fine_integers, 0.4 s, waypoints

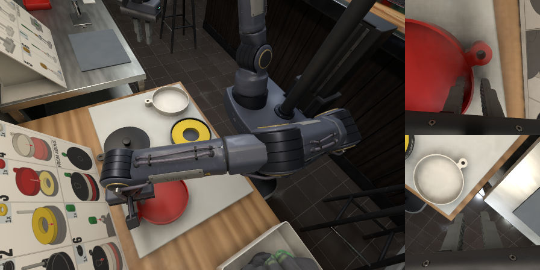R 448 -358 255, 0 0 -100, 72 -69 0, 22. L 656 73 29, 0 0 -100, 96 -28 0, 22. Base. Camera 641 274 631, -38 -44 -81, -86 49 13
44797,-35764,25538,-28889,-12321,16,2216,65632,7294,2928,-25113,-18820,50,2200,0,0,0

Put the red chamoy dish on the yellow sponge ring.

44796,-35819,25517,-28889,-12321,17,2216,65589,7303,2961,-25116,-18821,49,0,27,-5,-5
